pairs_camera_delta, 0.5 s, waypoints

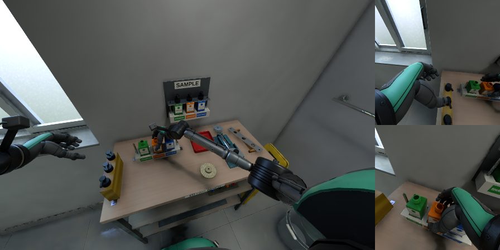R -168 93 658, -48 74 47, -31 -64 70, 64, tips 15 7 124, 21 86 126, 4 86 126, -13 87 122, -27 88 109. L -374 82 428, 41 38 83, 66 50 -56, 64, tips 15 -7 124, 21 -86 125, 4 -86 126, -12 -87 121, -28 -89 109. Base. Camera 600, 1 -76 -65

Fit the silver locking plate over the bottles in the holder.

R: position x=+7 y=-10 z=-6 grip=+1 thumb thumb_x=+0 thumb_y=-1 thumb_z=+0 index index_x=+0 index_y=+1 index_z=+0 middle middle_x=+0 middle_y=+0 middle_z=+0 ring ring_x=+0 ring_y=+0 ring_z=+0 little little_x=+0 little_y=+1 little_z=+0 | L: grip=+1 thumb thumb_x=+0 thumb_y=+0 thumb_z=+0 index index_x=+0 index_y=+0 index_z=+0 middle middle_x=+0 middle_y=+0 middle_z=+0 ring ring_x=+0 ring_y=+1 ring_z=+0 little little_x=+0 little_y=+0 little_z=+0 | base forward=+0 left=+0 turn_left=+0.0
